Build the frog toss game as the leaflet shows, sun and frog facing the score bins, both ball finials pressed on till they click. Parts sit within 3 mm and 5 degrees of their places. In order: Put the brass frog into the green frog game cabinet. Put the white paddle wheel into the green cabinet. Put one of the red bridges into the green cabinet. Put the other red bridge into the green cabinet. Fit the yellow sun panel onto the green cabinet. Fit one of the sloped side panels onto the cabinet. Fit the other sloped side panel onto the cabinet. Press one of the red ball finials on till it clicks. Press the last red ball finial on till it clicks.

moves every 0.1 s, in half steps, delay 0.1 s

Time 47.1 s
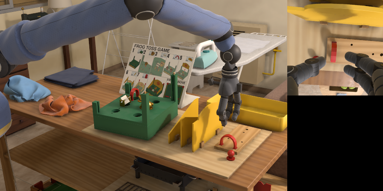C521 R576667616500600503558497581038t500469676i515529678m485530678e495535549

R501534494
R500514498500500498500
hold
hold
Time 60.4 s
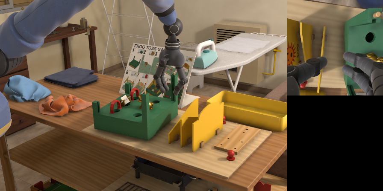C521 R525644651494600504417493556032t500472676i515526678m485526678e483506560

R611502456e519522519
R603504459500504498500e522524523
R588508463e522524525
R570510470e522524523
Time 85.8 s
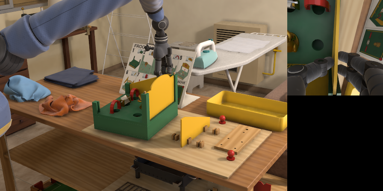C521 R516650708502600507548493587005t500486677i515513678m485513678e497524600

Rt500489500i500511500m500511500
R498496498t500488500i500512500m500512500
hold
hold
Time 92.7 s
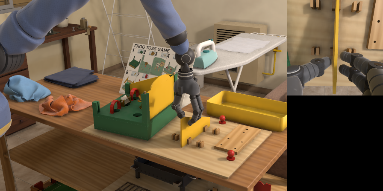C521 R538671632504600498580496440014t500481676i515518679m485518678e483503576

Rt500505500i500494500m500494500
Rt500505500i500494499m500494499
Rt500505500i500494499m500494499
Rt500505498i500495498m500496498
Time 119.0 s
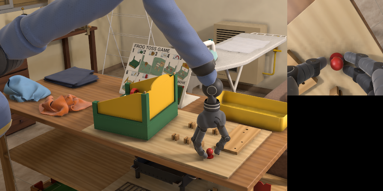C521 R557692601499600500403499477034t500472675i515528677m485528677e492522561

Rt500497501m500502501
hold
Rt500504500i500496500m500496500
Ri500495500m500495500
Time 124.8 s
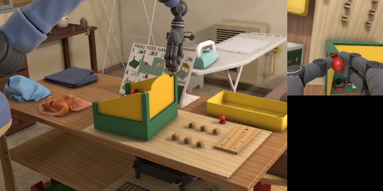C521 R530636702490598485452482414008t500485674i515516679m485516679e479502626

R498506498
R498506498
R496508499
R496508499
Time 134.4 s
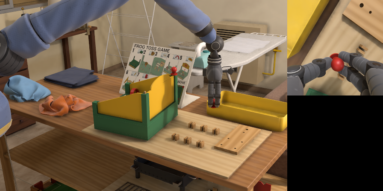C521 R570668673500600498487498401009t500484675i515516679m485515678e496525609

R412426462492516503500
R405426457492518503500
R398428454492518503500
R392432453492518503500
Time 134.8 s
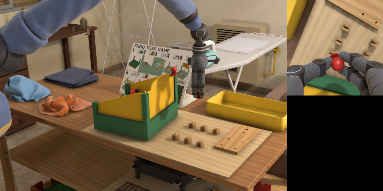C521 R551653665499600494476494403009t500485675i515516679m485515678e490510597

R390434453490518503500t500525487i500477489m500478489
R390438451491518505500
R388442452493518505500
R386446450493518505500
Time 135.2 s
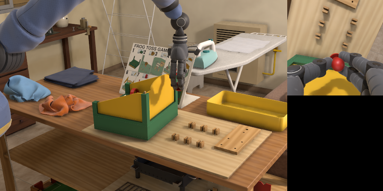C521 R529640656497599490464490407008t500485675i515517679m485515678e481498583

R386450450493518505500
R388460452493516505500
R401472458493512505500
R418486463
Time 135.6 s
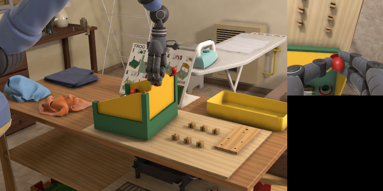C521 R507631646494599487453486413008t500485674i515517679m485515679e473491568

R442502476496504503500
R463512485498502502500
hold
R492502497
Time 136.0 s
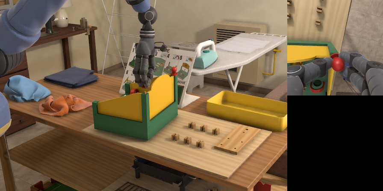C521 R496632641493599485452484414008t500485674i515517679m485515679e470490563

hold
hold
R496502499498500502500
R498508500
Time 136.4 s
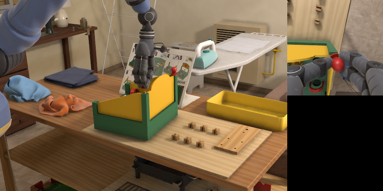C521 R496633641492599485452483414008t500485674i515517679m485515679e471490563

R498512502496500503500
R496510501496500503500
hold
R498498498
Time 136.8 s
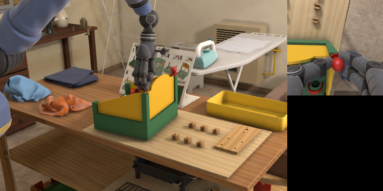C521 R496635642490598483452480415008t500485674i515517679m485515679e473491566

hold
hold
hold
R498502500
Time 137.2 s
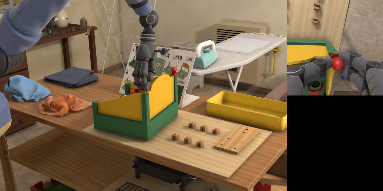C521 R496635641490598483452480415008t500485674i515517679m485515679e473491566

R498504502
R498506500
R498506498
R496508499
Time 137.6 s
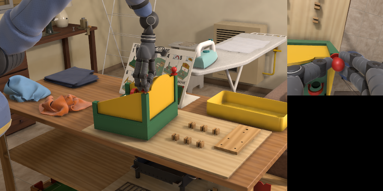C521 R496637642490598483452480415008t500485674i515517679m485515679e474492567

R496508499
R496508499e506506511
R498506498e506506511
R498506498
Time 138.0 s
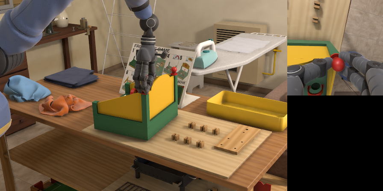C521 R496639642490598482452480415008t500486674i515517679m485516679e474493567

R498510498
R498514498
R498518498
R498498498
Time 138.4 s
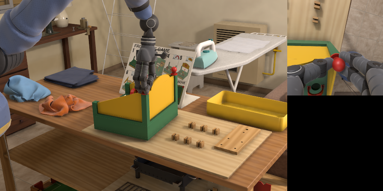C521 R496639642490598482452480415007t500487673i515517679m485516678e475493568

hold
hold
hold
hold
hold
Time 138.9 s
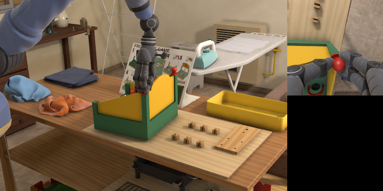C521 R496639642490598482452480415007t500487673i515518679m485516678e475493568

R495494497
R495492497
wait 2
R496496499
hold
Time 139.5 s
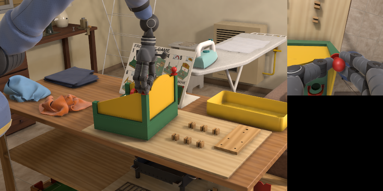C521 R496639642490598482452480415008t500487673i515518679m485516678e474493568

hold
hold
R498496498
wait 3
Rt500516493i500482493m500483493
R496494499t500505498i500495498m500495498
R495492497t500499500i500501500m500501500
R495492497t500498500i500502500m500502500
Rt500497500i500504500m500504500
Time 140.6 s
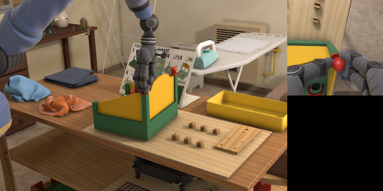C521 R496639642490598483452480415011t500485674i515518679m485517679e474493568

Rt500496500i500505500m500506500
Rt500484501i500514499m500515499
Rt500473501i500519499m500520499
Rt500480502i500516499
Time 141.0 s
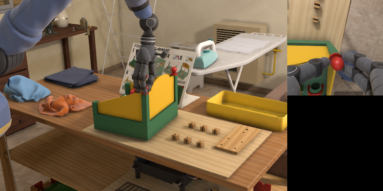C521 R496639642490598483452480415033t500473675i515528679m485528678e474493567

Rt500487502m500509500
Rt500492502i500503500
Rt500491502
Rt500491502
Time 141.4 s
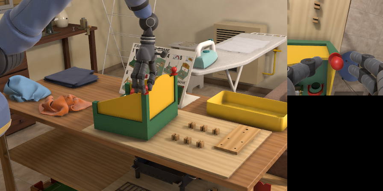C521 R496638642490598483452481414056t500462676i515541678m485540678e474493567

Rt500490502
hold
Rt500489502
R498498500
R498484500t500488502
R498466500t500488501
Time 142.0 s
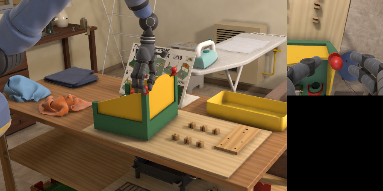C521 R496638641490598483452480415058t500460677i515541678m485540678e474493567

R498444500
R497430494e484490476
R495416482t500505499e484496460
R496412472t500508499e470482462
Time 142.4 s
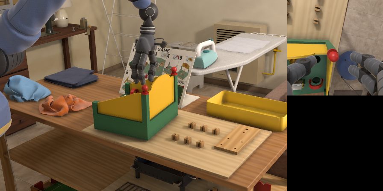C521 R496626641491598483452480414069t500449677i515541678m485540678e470489564

R495410464t500508499e455466470
R492416461t500504500
R492428459
R492442459
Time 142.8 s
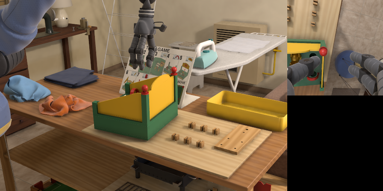C521 R495609634491598484452481414061t500457677i515541678m485540678e460483554

R495458464
R496472474
R496484486
R497492494498500500500
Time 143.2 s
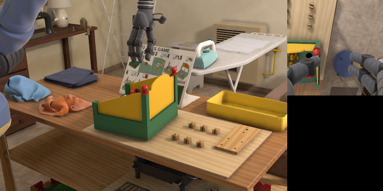C521 R495601628490598483452481414060t500458677i515541678m485540678e452479549

hold
hold
R496498499
hold
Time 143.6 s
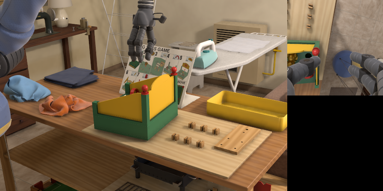C521 R495601627490598482452480415060t500458677i515541678m485540678e452478549

hold
hold
hold
hold
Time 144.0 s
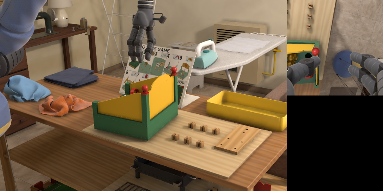C521 R495601627490598482452480415060t500458677i515541678m485540678e452478549

hold
hold
hold
hold
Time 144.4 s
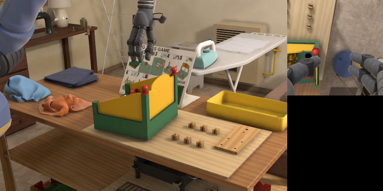C521 R495601627490598482452480415060t500458677i515541678m485540678e452478549

done
